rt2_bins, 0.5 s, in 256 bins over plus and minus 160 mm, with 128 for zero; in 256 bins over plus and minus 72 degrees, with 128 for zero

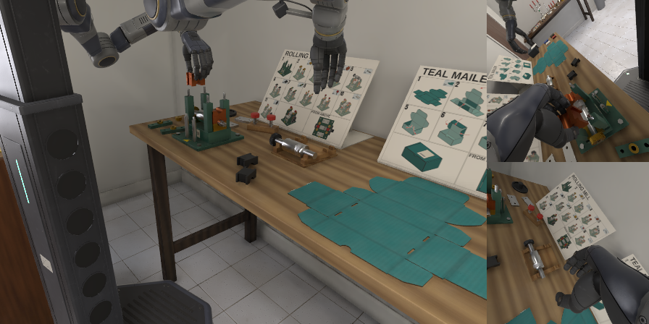R 374 -373 244, 0 0 -100, 94 34 0, 44, tips 15 17 124, 21 76 125, 4 76 125, -13 76 122, -27 78 109. L 433 99 210, -1 0 -100, 32 95 -1, 28, tips 16 -24 124, 20 -68 125, 4 -67 126, -13 -66 122, -28 -64 109. Base. Camera -405 -717 411, 74 54 -41, 59 -81 0

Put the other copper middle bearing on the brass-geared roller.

0 128 128 128 128 128 128 139 128 128 128 128 128 128 128 128 128 128 128 128 128 128 128 129 129 108 128 128 128 219 128 128 128 128 128 128 128 128 128 128 128 128 128 128 128 128 128 128
